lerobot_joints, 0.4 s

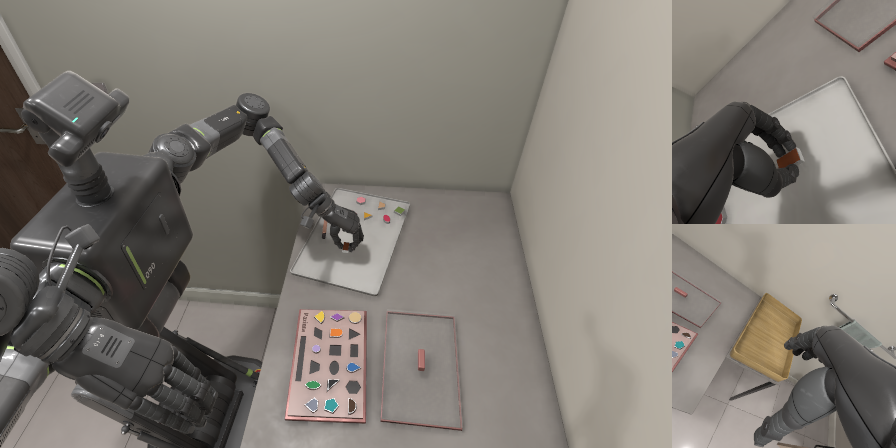R joints 126 74 -66 115 -81 110 -137, 312 -339 498, 0 0 -100, 100 0 0, 96, tips 15 -12 123, 21 106 124, 4 106 125, -13 107 122, -28 104 102. L joints 54 76 -78 121 35 -54 66, 410 326 66, 0 0 -100, -100 -5 0, 14, tips 15 -31 124, 24 -60 125, 6 -61 125, -10 -42 57, -22 -42 52. Torso joints 345. Base. Camera 590 -538 1019, -17 70 -70, 98 19 -4
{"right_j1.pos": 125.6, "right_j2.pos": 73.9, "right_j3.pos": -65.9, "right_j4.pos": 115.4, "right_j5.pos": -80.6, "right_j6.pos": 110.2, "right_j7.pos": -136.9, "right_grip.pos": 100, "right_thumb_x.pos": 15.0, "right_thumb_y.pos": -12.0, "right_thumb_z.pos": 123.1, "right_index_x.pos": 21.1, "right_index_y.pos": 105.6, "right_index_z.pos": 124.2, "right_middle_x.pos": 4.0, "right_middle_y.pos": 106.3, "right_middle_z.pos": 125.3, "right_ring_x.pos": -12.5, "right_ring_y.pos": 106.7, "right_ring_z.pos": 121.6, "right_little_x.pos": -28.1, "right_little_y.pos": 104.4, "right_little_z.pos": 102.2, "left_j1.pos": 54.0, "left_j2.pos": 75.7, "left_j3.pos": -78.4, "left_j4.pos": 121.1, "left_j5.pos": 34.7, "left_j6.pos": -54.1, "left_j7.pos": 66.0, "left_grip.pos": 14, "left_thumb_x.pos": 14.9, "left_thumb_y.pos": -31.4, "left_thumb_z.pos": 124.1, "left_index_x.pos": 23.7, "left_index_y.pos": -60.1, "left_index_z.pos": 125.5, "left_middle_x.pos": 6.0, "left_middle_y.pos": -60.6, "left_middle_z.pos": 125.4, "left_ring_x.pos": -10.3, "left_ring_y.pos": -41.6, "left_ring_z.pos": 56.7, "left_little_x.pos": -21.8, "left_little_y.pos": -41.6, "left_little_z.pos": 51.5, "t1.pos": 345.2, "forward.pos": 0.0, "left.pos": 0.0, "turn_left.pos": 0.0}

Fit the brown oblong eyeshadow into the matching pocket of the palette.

{"right_j1.pos": 125.6, "right_j2.pos": 74.0, "right_j3.pos": -65.9, "right_j4.pos": 115.5, "right_j5.pos": -80.6, "right_j6.pos": 110.2, "right_j7.pos": -136.9, "right_grip.pos": 100, "right_thumb_x.pos": 14.9, "right_thumb_y.pos": -12.0, "right_thumb_z.pos": 123.1, "right_index_x.pos": 21.1, "right_index_y.pos": 105.6, "right_index_z.pos": 124.3, "right_middle_x.pos": 3.9, "right_middle_y.pos": 106.3, "right_middle_z.pos": 125.3, "right_ring_x.pos": -12.6, "right_ring_y.pos": 106.7, "right_ring_z.pos": 121.6, "right_little_x.pos": -28.2, "right_little_y.pos": 104.3, "right_little_z.pos": 102.2, "left_j1.pos": 55.3, "left_j2.pos": 57.2, "left_j3.pos": -77.2, "left_j4.pos": 120.3, "left_j5.pos": 29.6, "left_j6.pos": -71.8, "left_j7.pos": 74.3, "left_grip.pos": 0, "left_thumb_x.pos": 15.7, "left_thumb_y.pos": -41.0, "left_thumb_z.pos": 121.2, "left_index_x.pos": 22.9, "left_index_y.pos": -55.8, "left_index_z.pos": 124.5, "left_middle_x.pos": 5.6, "left_middle_y.pos": -56.3, "left_middle_z.pos": 123.1, "left_ring_x.pos": -10.5, "left_ring_y.pos": -41.8, "left_ring_z.pos": 56.6, "left_little_x.pos": -21.1, "left_little_y.pos": -40.8, "left_little_z.pos": 52.1, "t1.pos": 345.4, "forward.pos": 0.0, "left.pos": 0.0, "turn_left.pos": 0.0}
